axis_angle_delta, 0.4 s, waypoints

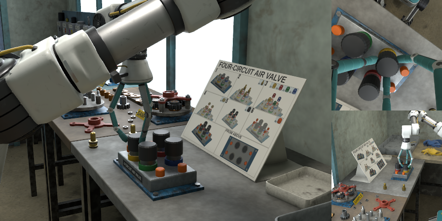R 426 50 96, 0 0 -100, 0 100 0, 39, tips 0 -25 199, 23 14 199, -22 12 199. Camera -18 -870 433, 48 84 -25, 87 -50 0

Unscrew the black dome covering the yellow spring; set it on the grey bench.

position: -0.2 0.1 0.1; rotation: 0.00 0.00 1.00 22.6; gripper: 2.4; thumb: 0.1 1.5 -0.4; index: -1.9 -1.9 -0.8; middle: 1.6 -0.5 -0.5
